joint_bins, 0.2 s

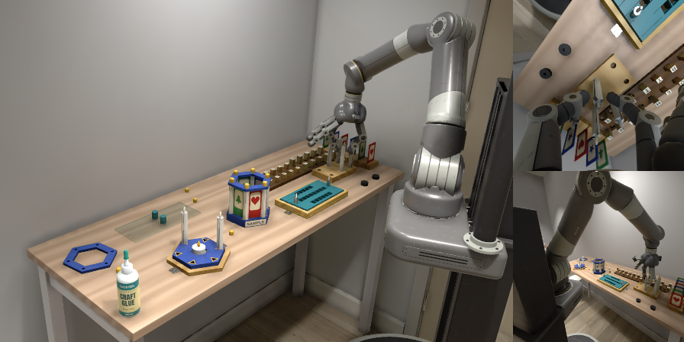R joints 93 30 44 103 -38 65 -76, 355 -446 114, 6 2 -100, 95 30 6, 28, tips 0 -27 176, 30 125 157, 0 24 178, -30 124 157. Torso joints 646. Base. Camera 173 1352 788, 25 -88 -40, -96 -29 4

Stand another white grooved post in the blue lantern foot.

127 129 127 129 128 126 129 45 128 128 128 128 128 128 128 128 128 128 128 128 128 128 128 128
